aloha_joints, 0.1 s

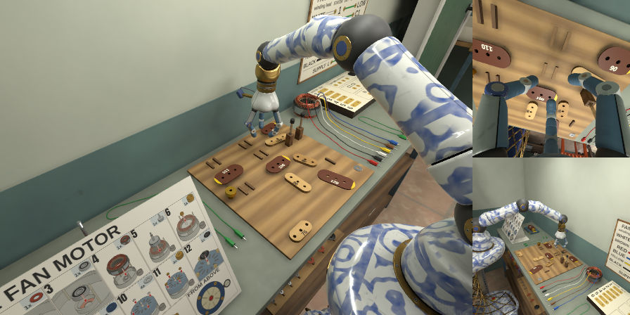R joints 29 61 0 56 3 66 83, 589 -284 104, -3 7 -100, -41 -91 -5, 51, tips 0 -32 145, 33 19 145, -26 15 145. Torso joints 585. Base. Camera 231 378 632, 43 -62 -65, -82 -58 0
[0.510, 1.071, -0.006, 0.986, 0.056, 1.149, 1.456, 0.36, 0.000, -0.032, 0.145, 0.033, 0.019, 0.145, -0.026, 0.015, 0.145, 0.585, 0.000, 0.000, 0.000]

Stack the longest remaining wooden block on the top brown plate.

[0.543, 1.084, 0.035, 0.951, -0.002, 1.165, 1.197, 0.42, 0.000, -0.038, 0.146, 0.033, 0.019, 0.147, -0.033, 0.019, 0.146, 0.585, 0.000, 0.000, 0.000]
